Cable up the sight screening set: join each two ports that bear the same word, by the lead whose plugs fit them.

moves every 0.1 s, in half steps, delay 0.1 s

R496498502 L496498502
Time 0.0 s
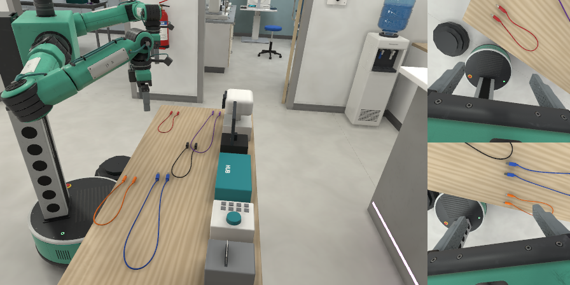C531 R440610496499600500534500406110e373584440 L428607622499600500534500406110e387562705

B501496496
B503486485
B505473470
B507461456
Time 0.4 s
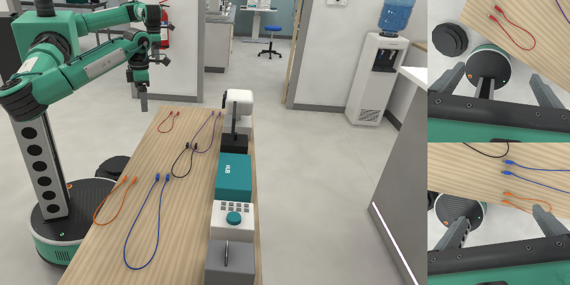C531 R438609487499600499529499404110e369584432 L432607614500600499529499404110e395562696

B509451446
B510443438
B510440435
B510440433
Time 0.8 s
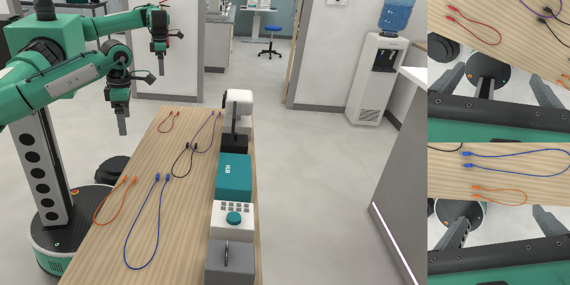C531 R430610443499600500512500401110e351584403 L446607569499600500512500401110e424562658

B509445439
B508451445
B507461456
B505473469
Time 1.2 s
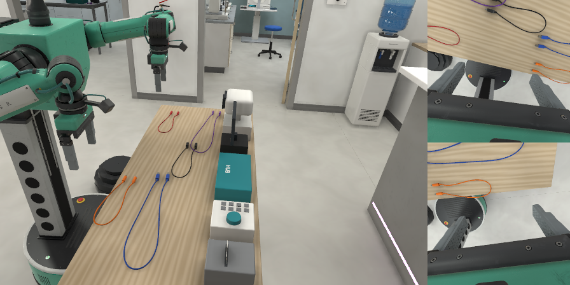C531 R414610405499600501496501400110e331584380 L450607527499600501496501400110e443561620

R500494509 B503487484
hold
hold
hold
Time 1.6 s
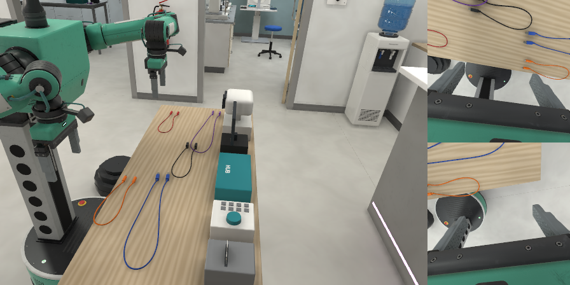C531 R411609401499600500493500400110e327584376 L450607522499600500493500400110e446562614

hold
hold
hold
hold
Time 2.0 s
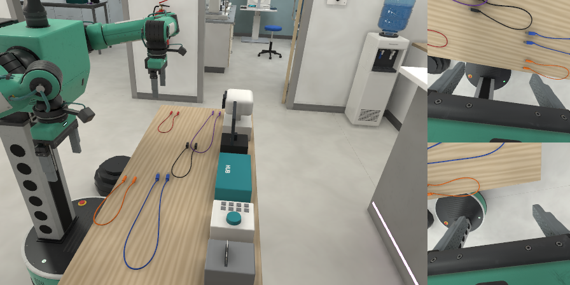C531 R411610400499600500493500400110e327584376 L450607520499600501493500400110e446562613

hold
hold
hold
hold
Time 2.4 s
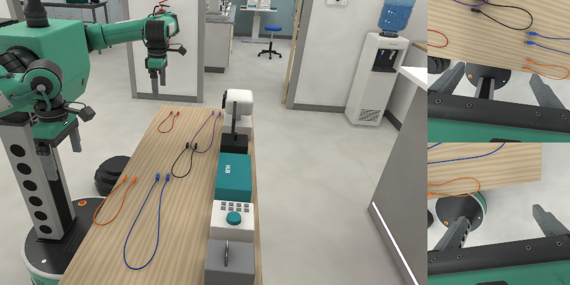C531 R411610401499600500493500400110e327584376 L450607521499600500493500400110e446562613

R499500503
R501502506502500499500
R503504507
R506506508503502497500
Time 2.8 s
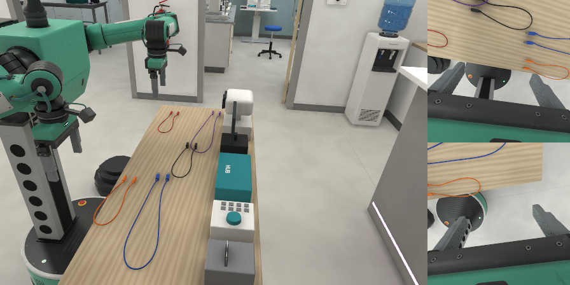C531 R412611401499600501493501400110e327584376 L450607521499600500493500400110e446562613

R508510509505502496500
R509512511505500496500e504508500
R510514513505500496500e504510500
R513516516507502495500e504510500
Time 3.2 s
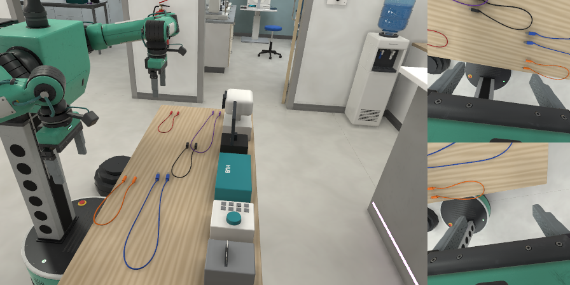C531 R414614403502600504492505400110e327585376 L450607521499600500493500400110e446562613

R517518519508502494500e502508499
R518520521508502494500e506510499
R519522522508502492500e509510500
R521522524509502492500e504512500
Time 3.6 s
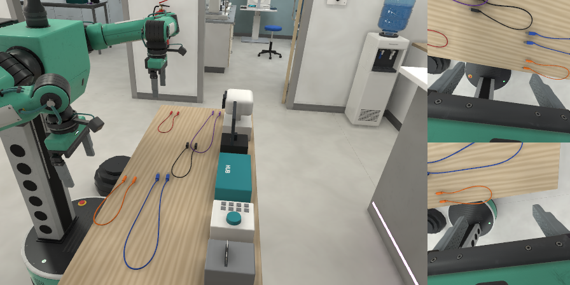C531 R418618407507599510491511401110e328588376 L450607521499600500493500400110e446562613

R522524525511502491500e507510501
R524524529511502491500e509510500
R525526533512502493500e515510500
R528526534512502493500e513512499
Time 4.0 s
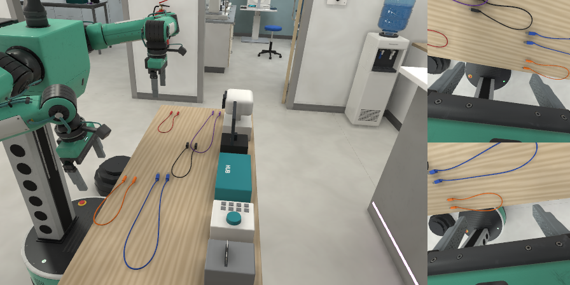C531 R424624413513597519491520402110e330590376 L450607521499600500493500400110e446562613

R529526536513502490500e513512501
R528526538513502490500e513512501
R527524543513502490500e515508500
R528524544516504491500e515510500
